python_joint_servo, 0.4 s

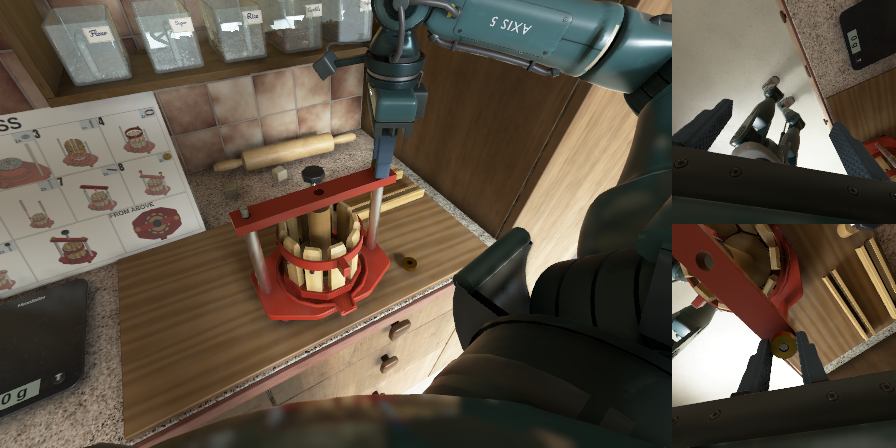R joints 123 77 -107 117 -77 99 168, 369 -350 1144, 2 0 -100, 79 -61 1, 28. L joints 134 71 -94 127 -55 111 -78, 282 281 1244, 0 0 -100, 65 -76 0, 110. Torso joints 479. Base. Head -38 45. Camera 94 -50 1410, 56 -44 -70, -61 -79 0
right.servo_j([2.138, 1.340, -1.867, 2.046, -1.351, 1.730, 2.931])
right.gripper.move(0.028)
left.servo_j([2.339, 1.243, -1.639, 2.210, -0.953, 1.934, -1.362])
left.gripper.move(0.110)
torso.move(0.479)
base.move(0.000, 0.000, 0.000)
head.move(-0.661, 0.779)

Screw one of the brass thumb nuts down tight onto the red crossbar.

right.servo_j([2.137, 1.340, -1.866, 2.046, -1.351, 1.730, 2.933])
right.gripper.move(0.040)
